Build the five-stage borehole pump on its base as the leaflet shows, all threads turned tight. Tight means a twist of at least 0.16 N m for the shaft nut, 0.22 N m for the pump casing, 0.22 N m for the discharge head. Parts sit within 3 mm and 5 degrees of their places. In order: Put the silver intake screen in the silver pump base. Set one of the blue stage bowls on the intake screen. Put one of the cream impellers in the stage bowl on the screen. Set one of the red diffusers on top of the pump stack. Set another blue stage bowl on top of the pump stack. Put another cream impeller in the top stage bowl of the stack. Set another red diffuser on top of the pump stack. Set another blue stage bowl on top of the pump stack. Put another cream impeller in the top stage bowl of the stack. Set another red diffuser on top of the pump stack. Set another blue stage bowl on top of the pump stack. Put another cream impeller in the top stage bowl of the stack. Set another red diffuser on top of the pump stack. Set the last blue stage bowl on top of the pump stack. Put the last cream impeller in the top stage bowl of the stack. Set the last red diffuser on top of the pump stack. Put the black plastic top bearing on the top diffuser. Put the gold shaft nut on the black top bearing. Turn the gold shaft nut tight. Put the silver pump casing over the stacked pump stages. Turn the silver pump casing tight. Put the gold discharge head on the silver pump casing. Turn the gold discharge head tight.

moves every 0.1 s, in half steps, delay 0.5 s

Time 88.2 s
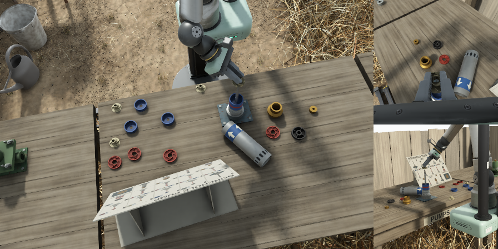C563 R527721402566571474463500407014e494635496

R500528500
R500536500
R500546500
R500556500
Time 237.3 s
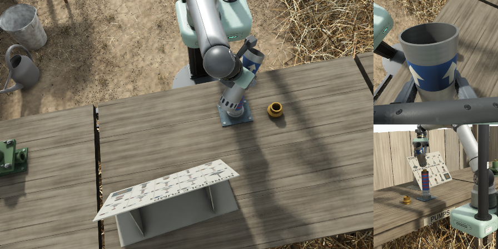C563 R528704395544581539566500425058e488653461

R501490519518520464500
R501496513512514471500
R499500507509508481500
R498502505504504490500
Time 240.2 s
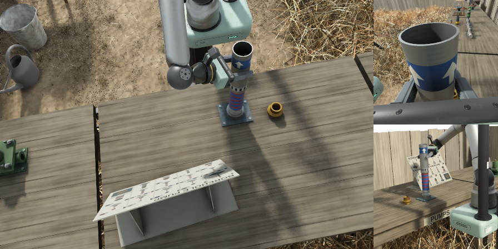C563 R530706405586535537539500408058e475651467

R500542500
R501556502
R505558502
R501538502500500500500
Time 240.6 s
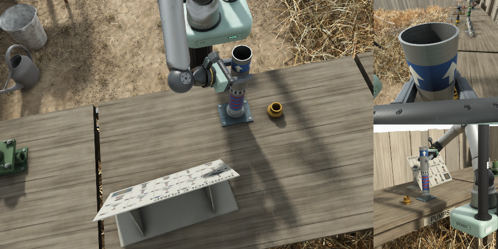C563 R530713405586534537539500408058e474653465

R495552498
R497552497
R504556500
R498542501
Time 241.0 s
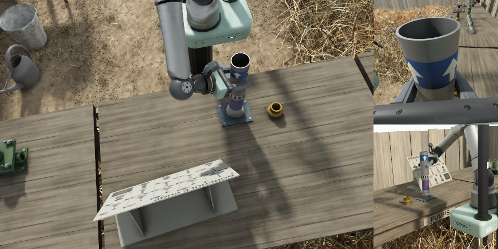C563 R531721405587534537539500408059e473656461

R497538499
R500538500e487520484
R500536500
R498528501
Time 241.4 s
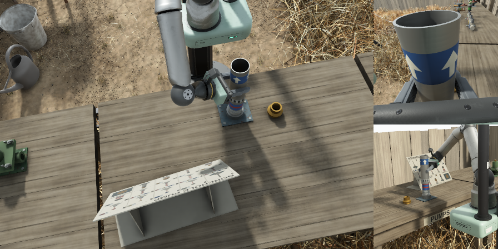C563 R530732405586534537539500408059e472660457

R500522500
R500518500
R499514498
R500508500
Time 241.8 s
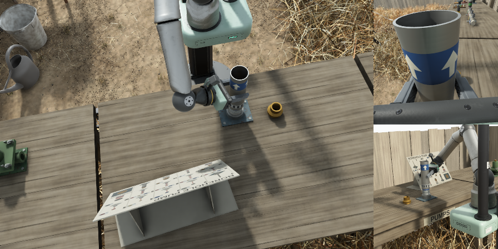C563 R530741405587534537539500408059e469665454

R500502500
hold
hold
R500500500500500500526
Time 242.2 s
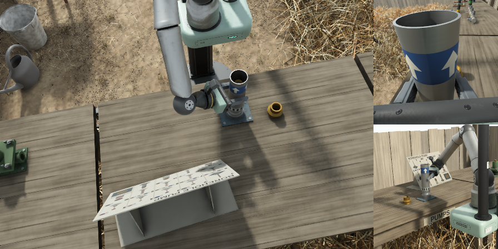C563 R530745405586534537539500408059e469667452

hold
hold
hold
R495498498
R484494494
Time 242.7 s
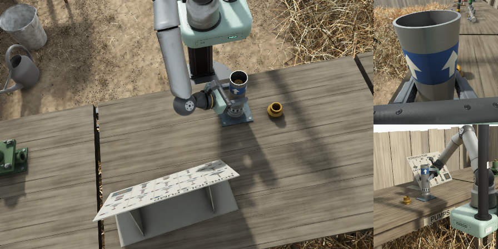C563 R530745405586534537539500408059e469667452

R466488486497498508500
R449480478491496521500
R442472475483490533500
R442466475477484544500
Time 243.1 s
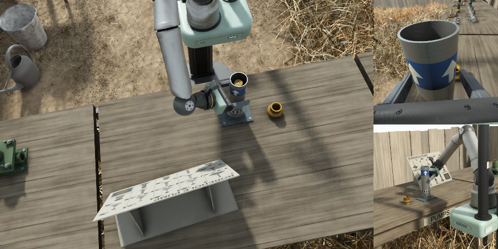C563 R530745405586534537539500408085e469667452

R451460477472478553500
R461458479469474554500
R469454483464466550500
R475450487463456546500
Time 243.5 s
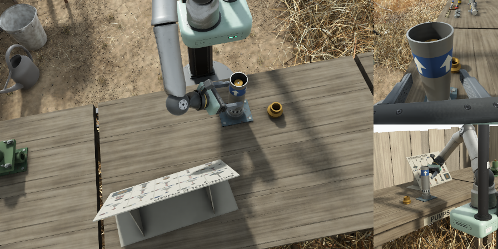C563 R520741400579549537543500410085e470663455

R485444491464444539500
R498440494470430526500
R506444498476418516500
R512450504484412509500
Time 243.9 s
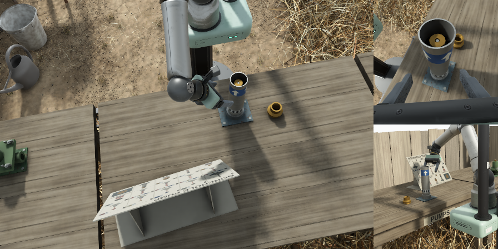C563 R510732396547582534560499420085e481654461

R516458506490410502500
R516466508496410500500
R516474508498408501500e505496507
R518480508497408499500
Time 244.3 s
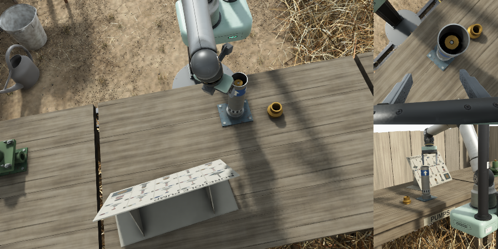C563 R509719394512596527592500460085e490648467

R514484507497408499500
R514488507497408497500
R516492506496408495500
R516494506498410494500
